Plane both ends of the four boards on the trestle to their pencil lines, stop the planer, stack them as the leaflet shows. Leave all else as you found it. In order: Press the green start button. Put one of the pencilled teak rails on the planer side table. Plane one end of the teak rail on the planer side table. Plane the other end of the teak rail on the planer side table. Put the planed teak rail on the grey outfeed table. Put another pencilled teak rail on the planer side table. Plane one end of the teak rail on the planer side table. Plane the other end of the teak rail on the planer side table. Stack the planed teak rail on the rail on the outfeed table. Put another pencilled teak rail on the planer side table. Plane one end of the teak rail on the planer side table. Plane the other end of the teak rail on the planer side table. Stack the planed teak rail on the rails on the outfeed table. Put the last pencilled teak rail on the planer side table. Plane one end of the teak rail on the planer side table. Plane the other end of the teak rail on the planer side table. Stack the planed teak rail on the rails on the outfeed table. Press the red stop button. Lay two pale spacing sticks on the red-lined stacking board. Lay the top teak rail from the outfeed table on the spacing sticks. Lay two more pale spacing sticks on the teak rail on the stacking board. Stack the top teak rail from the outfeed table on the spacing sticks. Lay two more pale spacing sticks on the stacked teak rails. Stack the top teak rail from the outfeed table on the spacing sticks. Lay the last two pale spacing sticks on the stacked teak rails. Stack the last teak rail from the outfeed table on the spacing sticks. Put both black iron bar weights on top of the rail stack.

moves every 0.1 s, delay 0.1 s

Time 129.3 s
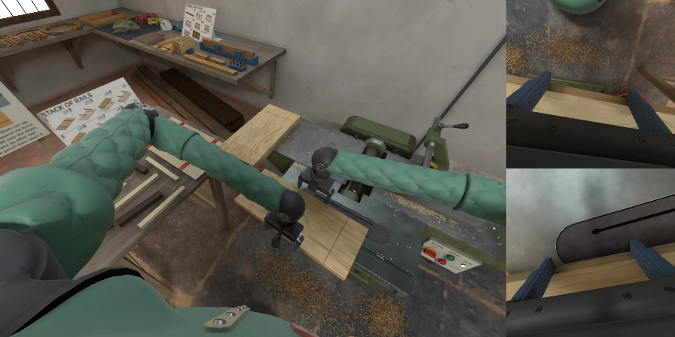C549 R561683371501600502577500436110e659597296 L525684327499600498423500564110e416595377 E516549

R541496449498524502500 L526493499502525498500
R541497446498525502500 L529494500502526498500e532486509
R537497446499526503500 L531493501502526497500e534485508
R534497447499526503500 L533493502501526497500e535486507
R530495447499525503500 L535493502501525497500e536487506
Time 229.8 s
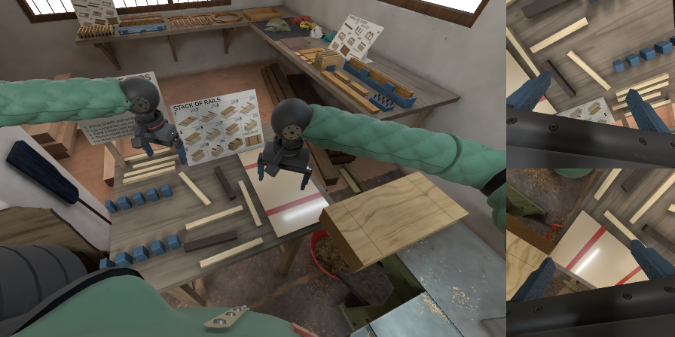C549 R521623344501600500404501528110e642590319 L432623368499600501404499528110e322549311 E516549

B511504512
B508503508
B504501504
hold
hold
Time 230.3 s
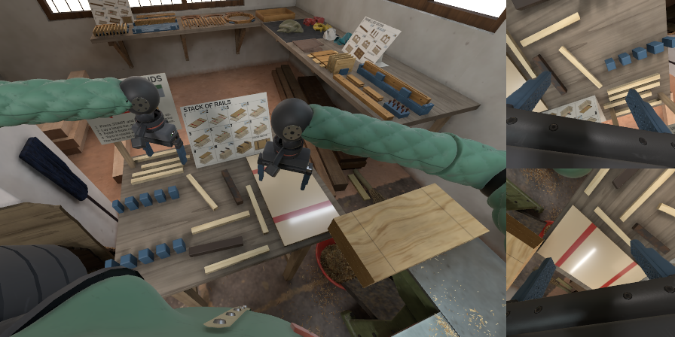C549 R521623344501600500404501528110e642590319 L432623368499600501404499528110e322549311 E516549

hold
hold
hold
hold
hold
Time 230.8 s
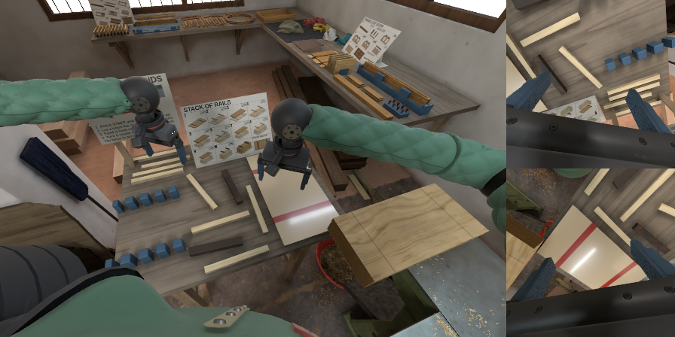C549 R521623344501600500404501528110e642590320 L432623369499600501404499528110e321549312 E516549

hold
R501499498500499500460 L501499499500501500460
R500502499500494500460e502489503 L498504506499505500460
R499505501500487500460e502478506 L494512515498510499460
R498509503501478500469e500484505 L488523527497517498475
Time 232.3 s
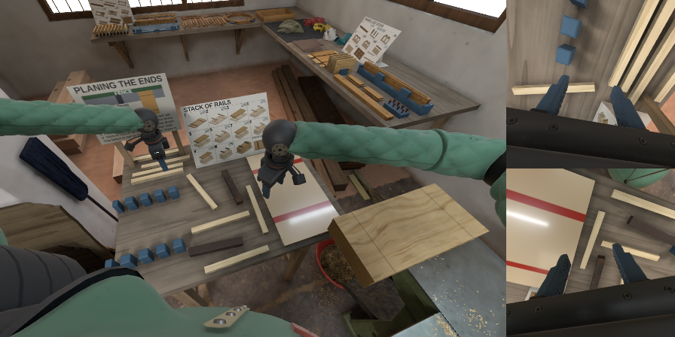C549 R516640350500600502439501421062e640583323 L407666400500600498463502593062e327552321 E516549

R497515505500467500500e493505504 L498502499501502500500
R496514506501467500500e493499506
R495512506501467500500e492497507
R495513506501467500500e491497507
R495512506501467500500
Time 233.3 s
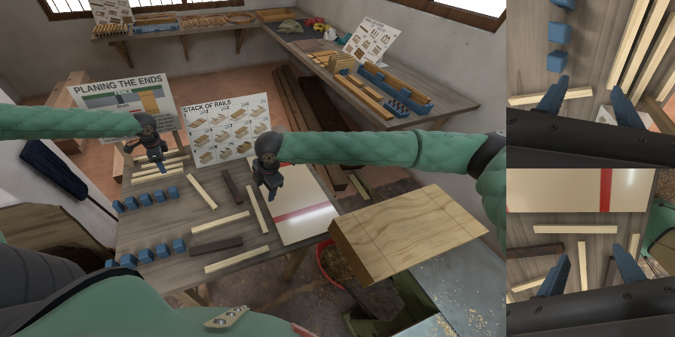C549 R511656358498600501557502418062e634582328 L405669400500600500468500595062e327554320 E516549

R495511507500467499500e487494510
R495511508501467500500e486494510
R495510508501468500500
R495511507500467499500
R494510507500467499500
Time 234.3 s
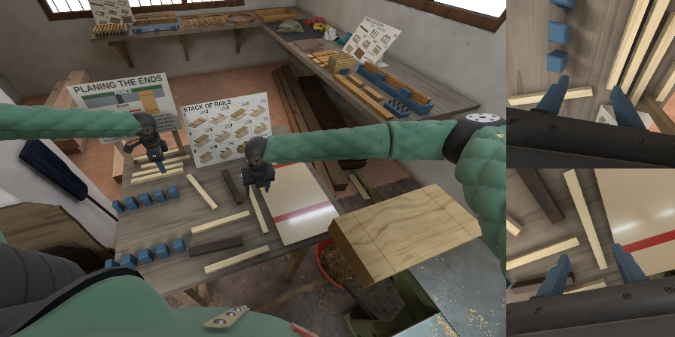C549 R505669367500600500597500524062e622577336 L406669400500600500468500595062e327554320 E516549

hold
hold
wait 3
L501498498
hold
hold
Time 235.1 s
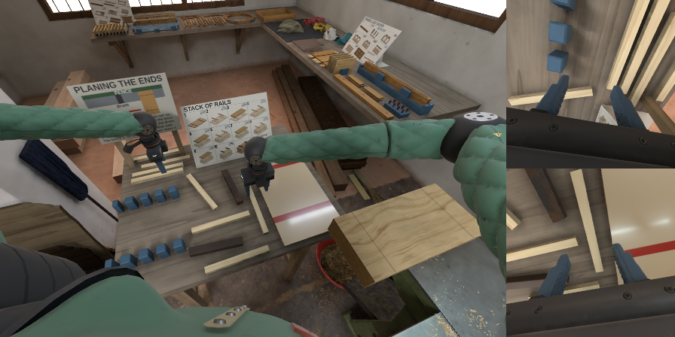C549 R505669367500600500595500531062e621577336 L406669400500600500468500595062e327554320 E516549

hold
R501506498500500500480 L501498499500500500466
R501513498e492508502
R500518499
R501520499 L498499498
R501527498 L489503497
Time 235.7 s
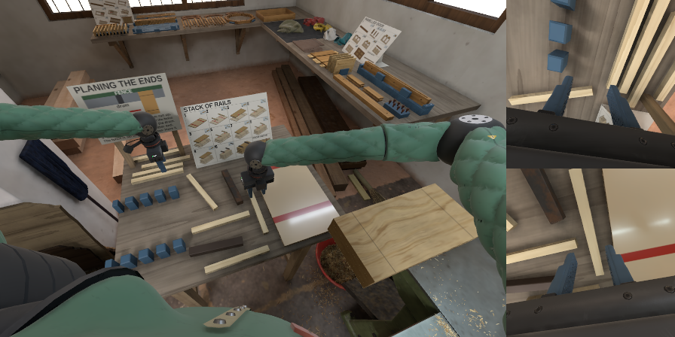C549 R505673367500600500595500531042e620579336 L406669400500600500468500595051e327554320 E516549

R501532498 L479508496e497508493
R501532498 L467520496e496512491
R501530498 L461532499e499509498
R501526499 L470541512
R501524499 L483544524
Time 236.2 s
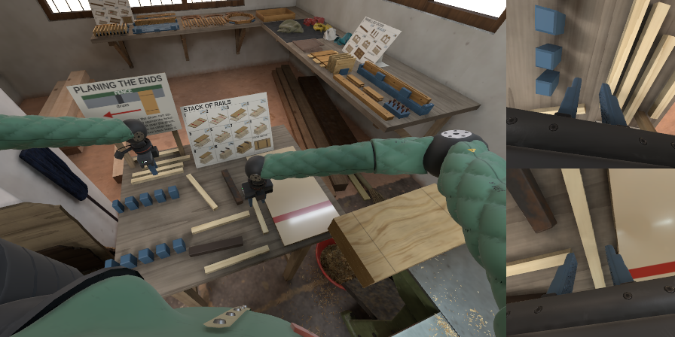C549 R505691367500600499595500531042e618589335 L393678400501600500468500595028e324557315 E516549

R502518500 L491542528
R501511499 L493535524
R500505498 L496521513
R500502497501500500460 L499509503501500501472
R500500498501500500460 L500507496
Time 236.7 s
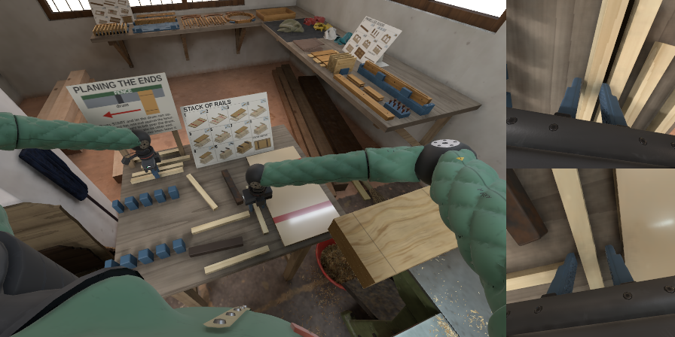C549 R505700367500600499595500531042e616594333 L386698412500600500468500595028e332562327 E516549

R500500499500500500460 L500504497500500500500
R500499500500500500477
R501498500 L502495499
R501491499 L502485497
R501480499 L503473493
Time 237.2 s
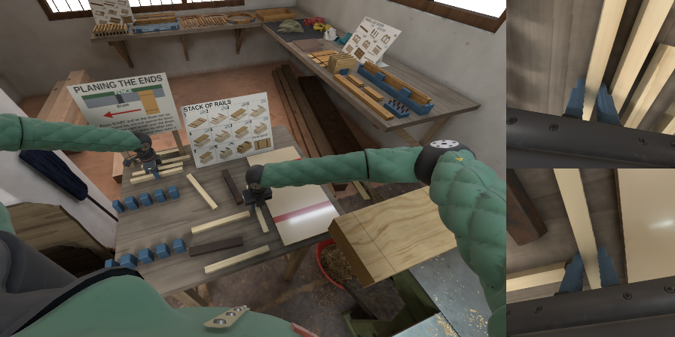C549 R505701367500600500595500531021e616595334 L386700411500600500468500595017e333563329 E516549

R500466498e500481506 L508465477
R500457497 L513463462
R501461498 L511465467
R501474499 L506472481
R501488500 L503483494
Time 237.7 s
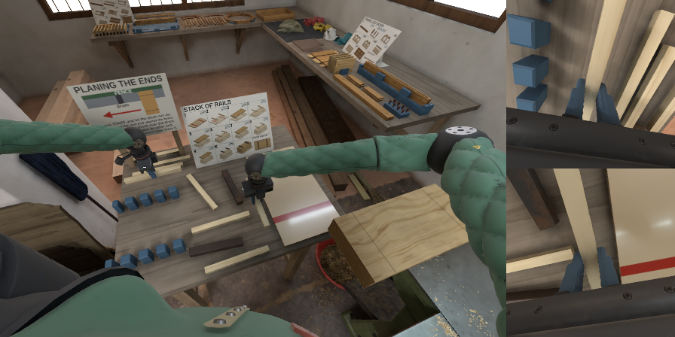C549 R505686367500600500595500531021e619585335 L390685401500600501468499595017e324559315 E516549

R501497501
hold
R500498499
hold
hold
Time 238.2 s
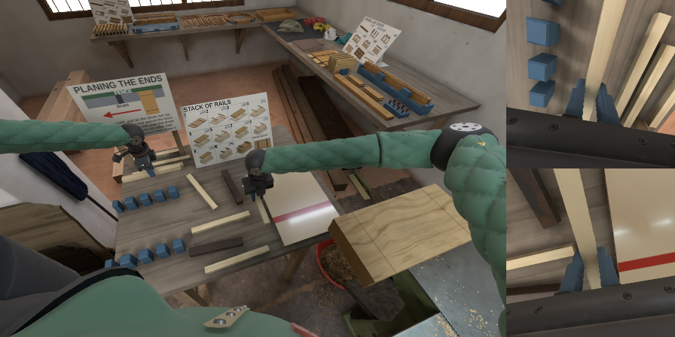C549 R505682367500600500595500531021e620583335 L391680399500600500468500595017e323558313 E516549

R501498497 L501497497
R501498498 L501497497
hold
hold
hold
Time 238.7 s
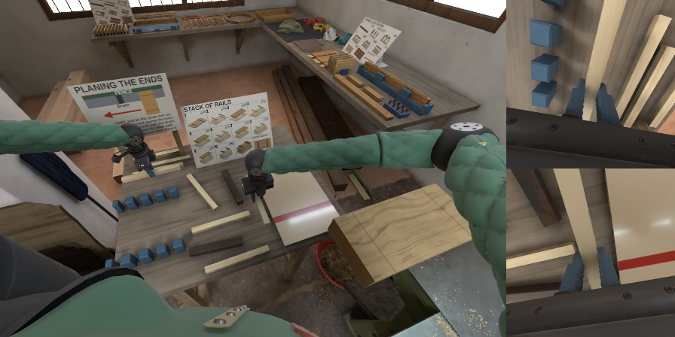C549 R505681367500600500595500531021e620583336 L391680398500600500468500595017e323558313 E516549

hold
R505498498500504500500 L512498500
R510499497500509500500 L526499502
R515500497500513500500 L544499504501501500500
R519500498500516500500 L558500506502501500500e527501545
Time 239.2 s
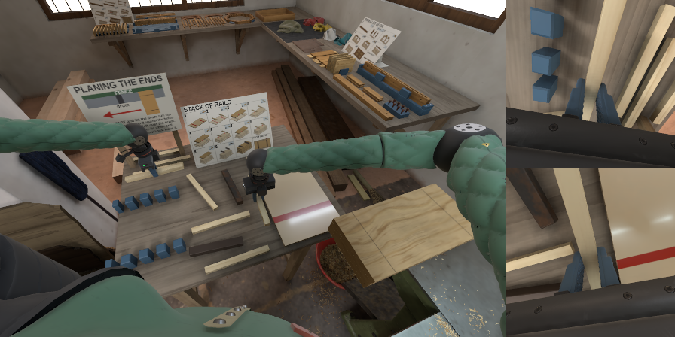C549 R507681367500600500597500525021e622584335 L396680399500600500468500595017e325559317 E516549

R522500498500519500500 L564500507502501500500
R524500496500521500500 L566499508502501500500
R525500496500522500500 L565500507501501500500
R524500496500522500500 L562500507501501500500e542506548
R524500496500522500500 L564500509501501500500e547506549
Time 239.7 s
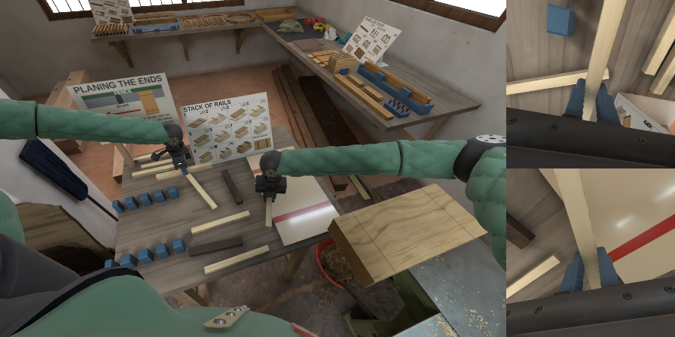C549 R518682365500600500599500489021e632586327 L428681403499600503470497595017e339560338 E516549

R525501497501523500500 L564500511e549506547
R525501497500522500500 L562501512501500500500e550508543
R525501496500522500500 L562501513e552510540
R525500497500522500500 L562501514e553510537
R524500497500522500500 L561500515e556509535
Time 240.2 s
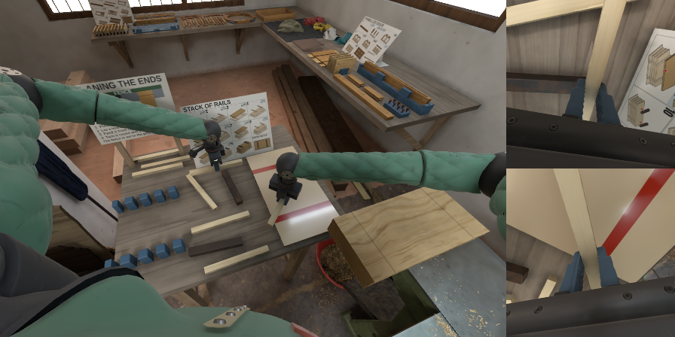C549 R531683364500600500586500448021e642589318 L463683410499600504471496596017e364563361 E516549

R525500497500523500500 L562500517500500500500
R526501496500523499500e515503485 L562500518
R525502496500522499500 L561501518499499499500
R523503497500521500500 L560500519e561515522
R522506497500520500500 L559501519499499499500e564514520
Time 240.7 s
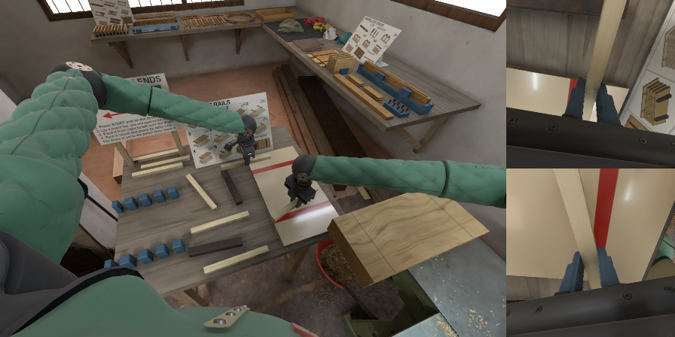C549 R544685363500600500556500417021e651591309 L496684419499600502470497595017e392568376 E516549

R521509497500519500500 L561501520e566515517
R514515497500513500500 L557506519499499500500e564520512
R507519498501506500500 L551512516e562524508
R502519499 L531522509e546526503
R500514499 L510528503e525525498
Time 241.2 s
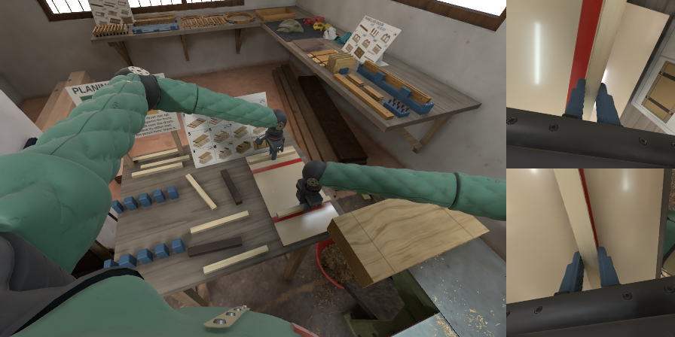C549 R552692362500600500532500405021e655596302 L526688430499600499469500595017e422574384 E516549

R498509498 L499522500e513521497
R498504499500500500521 L497510499500500499539e509514498
hold
L499500499
hold
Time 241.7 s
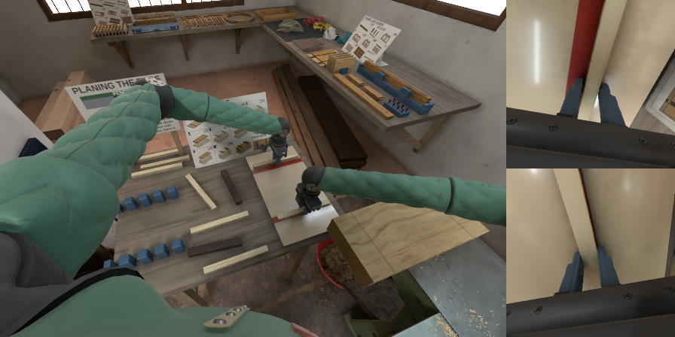C549 R552697361500600500532500405027e655598301 L529697430500600500469500595036e428580383 E516549

hold
hold
hold
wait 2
R499499499
R499500500 L499499500
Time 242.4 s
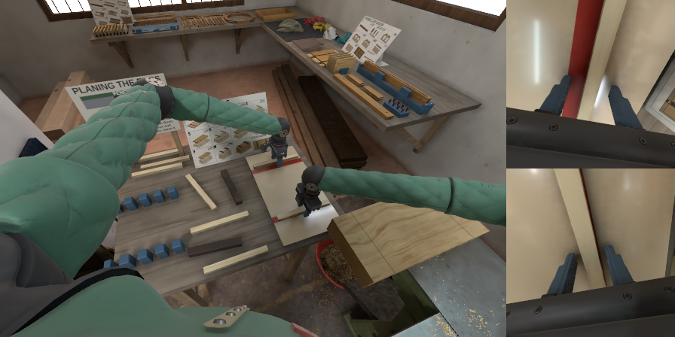C549 R552697362500600500532500405042e654598301 L529697431500600500469500595056e428580383 E516549

L498499501
R499499500
hold
hold
R499486499 L501496496
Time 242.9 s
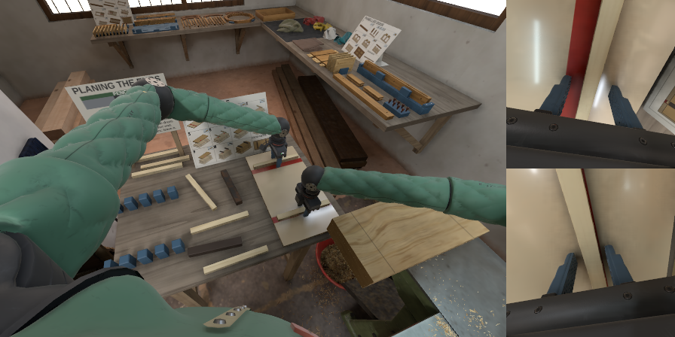C549 R552697362500600500532500405042e654599301 L529697431500600500469500595056e427580383 E516549

R500471498500502500540 L502493493
R506457490500510500540 L502491490
R513449481500519501540e521481484 L503491488
R518450475499528501540e526482476 L503493489
R522457470499533502540e527487469 L502494491
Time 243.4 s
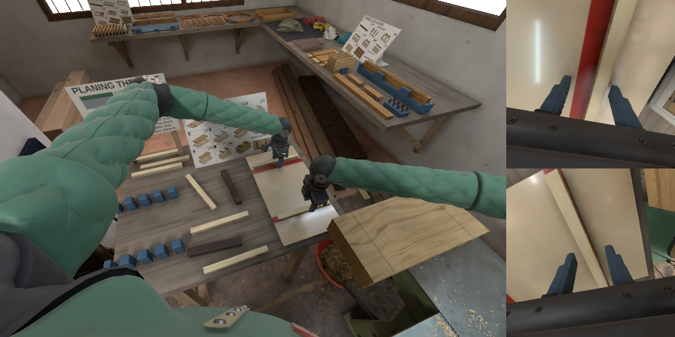C549 R556678357499600501512501401045e661592297 L530694427500600500469500595056e426579383 E516549

R527462468499534502540 L501495492
R534464466499535501532 L501495493
R541471465499531500500 L502495493
R548477463499529500500 L502495492
R554484464499524500500e529483437 L502490492
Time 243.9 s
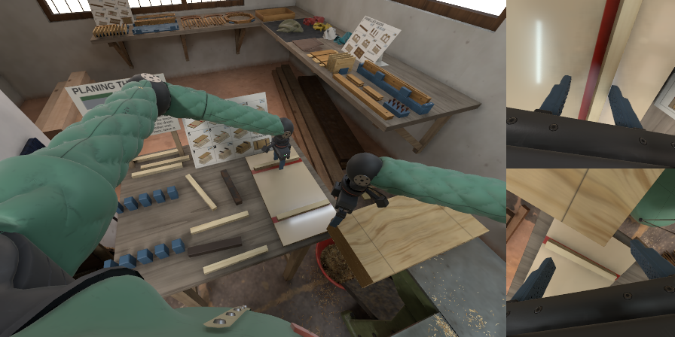C549 R574659340497600501452500412110e677584274 L531693423500600500469500595056e426578384 E516549

R556491466499520500500e525481436 L501483494
R559493467499518499500e521480434 L499468500
R557494468499517499500e516482435 L496456506
R556495469499516499500e512481437 L495459507
R558495468499517499500e508480436 L496469506500500500500
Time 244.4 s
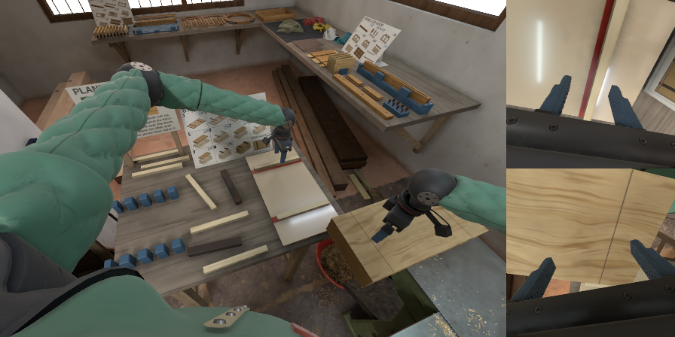C549 R605655322498600501423499436110e690573236 L531678424500600500469500595056e422570385 E516549

R557494468499517499500e504478439 L498483504
R557495468499517499500
R557498469499516498500
R549502472499514499500
R529509483500509499500 L498499499
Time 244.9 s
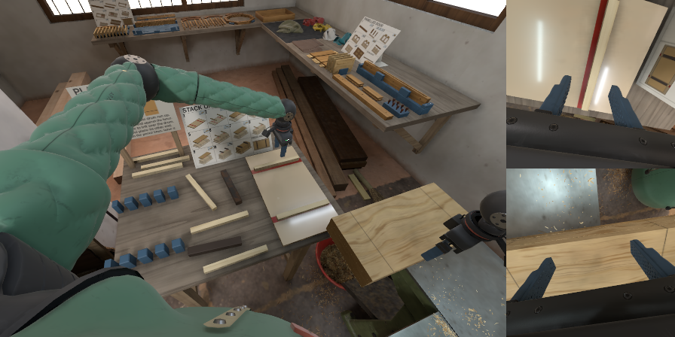C549 R636654305499600500407499462110e691561200 L530672426500600500469500595056e420566386 E516549

R510514494
R500510500
hold
hold
hold
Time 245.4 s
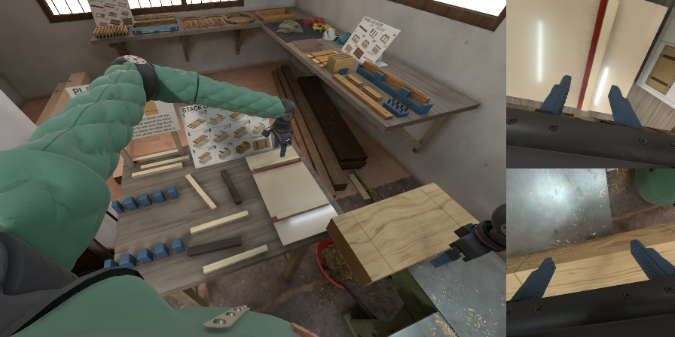C549 R642659302500600500405500467110e690559194 L530672426500600500469500595056e420567385 E516549

hold
hold
R498499500
L498499500
hold
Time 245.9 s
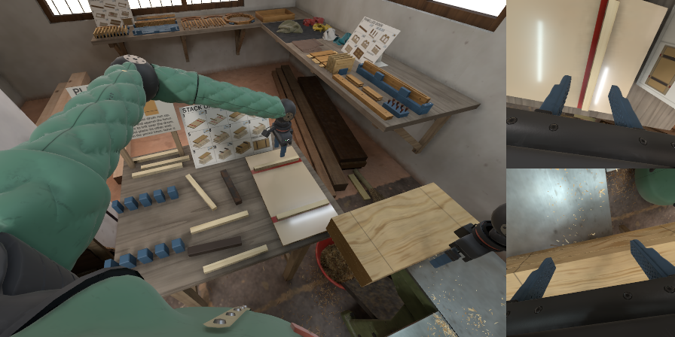C549 R641659302500600500406500467110e690560194 L530672426500600500469500595056e420566386 E516549

hold
hold
L499509501500500500486
L498522503e513516500
R499498500 L498536505e519523500
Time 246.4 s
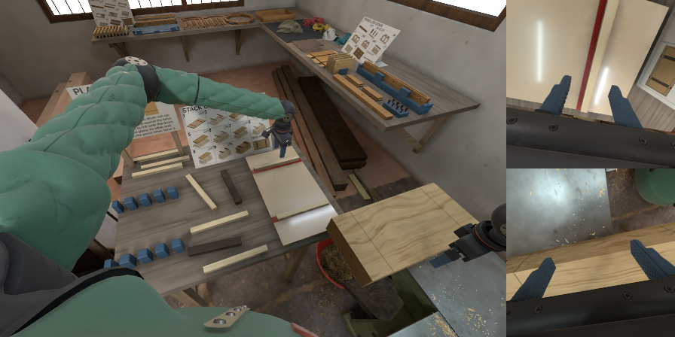C549 R641659302500600500406500467110e691560194 L530675427500600500469500595054e420568386 E516549

L498541507e518528498
L498536504e517526498
L498523500
L498512499
L498507499501500500460
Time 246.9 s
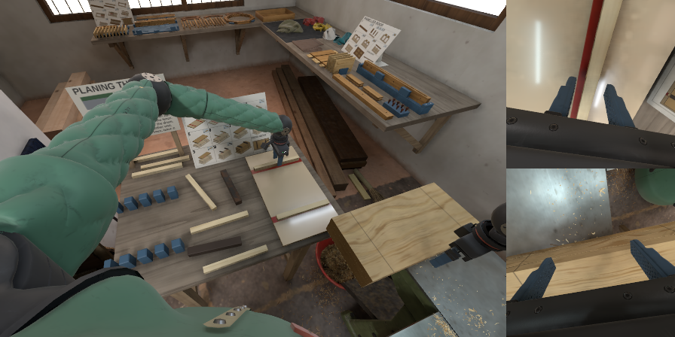C549 R641659302500600500406500467110e690559194 L530693428500600500469500595042e425577385 E516549

L499503499500500500460
L499501499500500500460
L499499500500500500460
hold
hold
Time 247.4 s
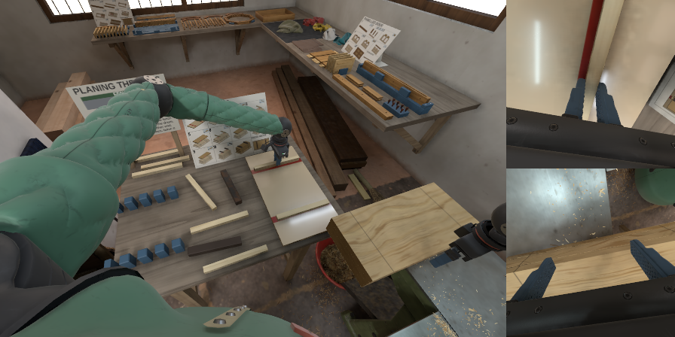C549 R641659302500600500406500467110e690560194 L530694429500600500469500595017e426579385 E516549

L499498499501500500500
L499497499504500501500
L499496499508500502500
L499495499513500504500
L499495500518500506500
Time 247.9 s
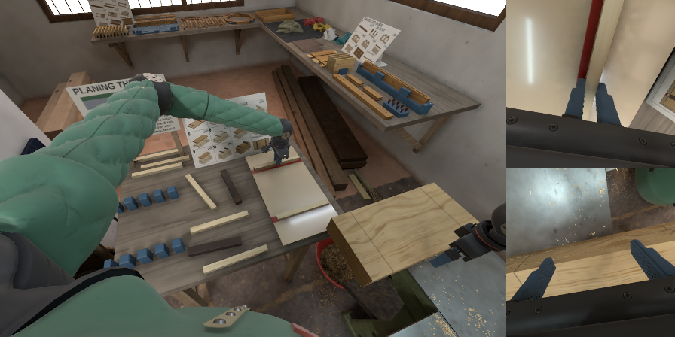C549 R641659302500600500406500467110e690559194 L530694428497600508469491595017e426578385 E516549

L499496500520500507500e522488504
L499497500521500507500e523493503
L499497500520500507500
L499499499520500507500
L498499500520500507500e528502501
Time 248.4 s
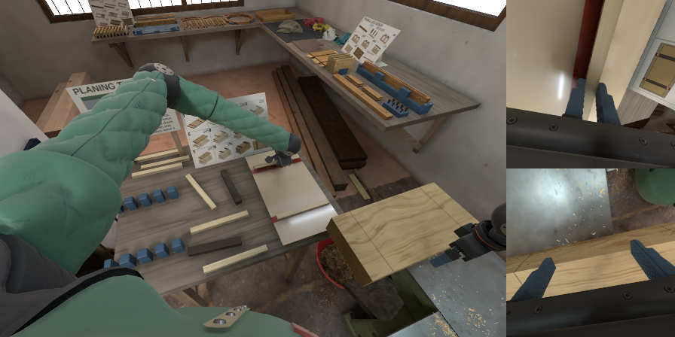C549 R641659303500600500406500467110e690560194 L529693429485589544472454584017e433572387 E516549

L499499499520500507500
L499499498521500507500e519523496
L500500497519500506500
L498502497512500504500
L499501499504500502510e509511498
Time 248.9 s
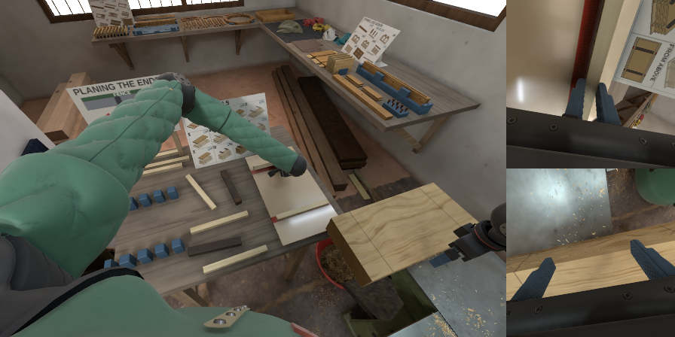C549 R641659303500600500406500467110e690560195 L529694429477566572480424562017e442577386 E516549

L498500499501500500505
hold
hold
hold
L500497498
